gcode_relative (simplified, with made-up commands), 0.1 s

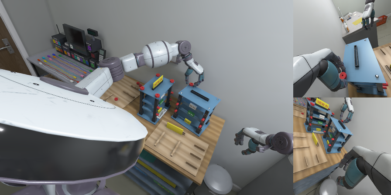R 732 -244 196, 1 0 -100, 67 74 1, 31, tips 22 32 153, 33 84 154, 9 83 154. L 901 193 271, -1 0 -100, -49 87 0, 33, tips 21 -30 154, 33 -83 155, 9 -84 154. Base. Camera 68 -180 890, 54 51 -67, 72 -69 5

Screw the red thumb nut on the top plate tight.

T1 G91 G1 X0.0 Y0.0 Z0.0 A0.0 B0.0 C0.0 S30.7
T2 G91 G1 X0.0 Y0.0 Z0.0 A0.1 B0.1 C7.8 S35.6
T2 M100 (thumb) -0.2 -1.3 0.0
